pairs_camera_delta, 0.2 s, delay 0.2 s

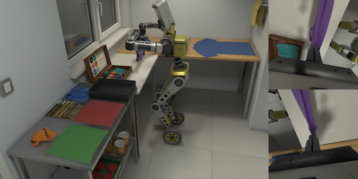R 98 -486 2540, 5 88 48, -96 -8 25, 2. L 33 -367 2328, 5 88 48, 97 8 -25, 2. Base. Camera 959, -5 -88 -48

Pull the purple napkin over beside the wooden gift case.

R: position x=+24 y=+7 z=-13 rotation rx=-0.1 ry=+0.0 rz=-0.2 grip=+2 | L: position x=+26 y=+5 z=-11 rotation rx=-0.1 ry=+0.1 rz=-0.1 grip=-2 | base forward=+0 left=+0 turn_left=+0.0
